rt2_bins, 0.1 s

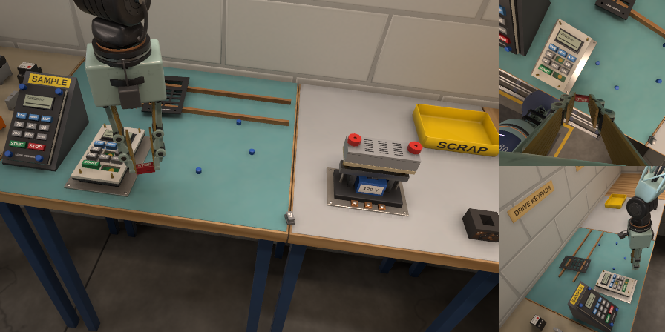R 530 -194 97, 1 -1 -100, 37 -93 1, 35. Camera -35 -449 669, 71 5 -70, 13 -99 6

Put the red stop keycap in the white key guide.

0 130 145 128 127 127 109 212
